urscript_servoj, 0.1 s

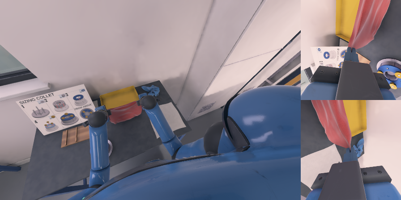R joints -14 0 127 -9 -88 -79, 530 -142 225, 65 -1 -76, 76 -1 65, 2. L joints -19 2 125 -12 -88 -75, 533 109 227, 65 0 -76, -76 0 -65, 2. Torso joints 782. Base. Camera 97 -28 848, 54 -22 -81, -38 -92 0
servoj([-0.2416, 0.0063, 2.2119, -0.1607, -1.5317, -1.3704]) # right
rq_move(249) # right
servoj([-0.3313, 0.0376, 2.1822, -0.2078, -1.5429, -1.3118]) # left
rq_move(249) # left
set_torso([0.782])
set_base([0.000, 0.000, 0.0000])

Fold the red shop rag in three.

servoj([-0.2460, -0.0321, 2.2181, -0.1524, -1.5351, -1.3590]) # right
rq_move(251) # right
servoj([-0.3431, 0.0041, 2.1843, -0.2095, -1.5502, -1.2995]) # left
rq_move(255) # left
set_base([0.000, 0.000, -0.0001])
